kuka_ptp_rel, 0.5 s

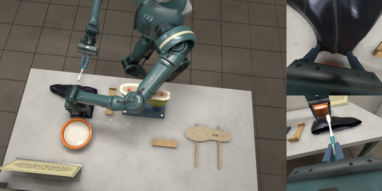R joints 33 45 -70 108 -155 17 17, 459 -39 37, 55 72 -41, 82 -56 11, 11. L joints 73 30 -87 67 -107 79 -80, 571 215 26, 5 7 -100, -88 48 -1, 85. Torso joints 400. Base. Camera 472 712 1346, -18 -32 -93, -91 40 4

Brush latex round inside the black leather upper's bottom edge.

R: PTP_REL {A1 -10.20, A2 -6.25, A3 12.50, A4 7.71, A5 7.65, A6 23.32, A7 11.28}
R: GRIP(0.0)
L: PTP_REL {A1 0.04, A2 -0.03, A3 0.01, A4 -0.04, A5 0.02, A6 0.05, A7 -0.02}
L: GRIP(85.4)
